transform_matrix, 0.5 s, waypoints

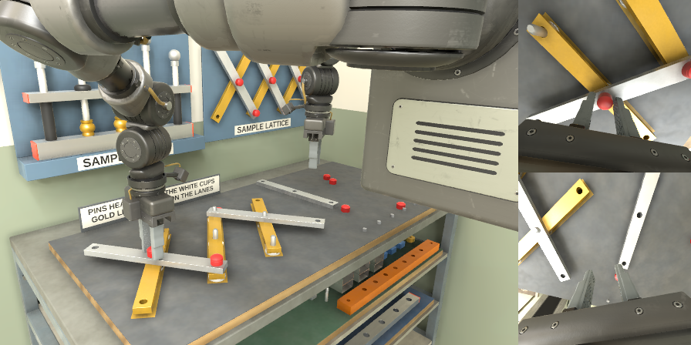R 514 -280 159, 1 0 -100, 45 -89 0, 35. L 555 185 64, 1 0 -100, -100 6 -1, 31. Camera -56 524 433, 66 -69 -30, -72 -70 1
right matrix: 0.894 0.447 0.007 0.514 0.447 -0.894 0.000 -0.280 0.006 0.004 -1.000 0.159; gripper: 0.035
left matrix: -0.062 -0.998 0.006 0.555 -0.998 0.062 -0.001 0.185 0.001 -0.006 -1.000 0.064; gripper: 0.031

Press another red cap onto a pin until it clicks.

right matrix: 0.996 0.088 0.004 0.442 0.088 -0.996 0.005 -0.362 0.005 -0.004 -1.000 0.131
left matrix: -0.062 -0.998 0.003 0.533 -0.998 0.062 -0.001 0.205 0.001 -0.003 -1.000 0.103; gripper: 0.032
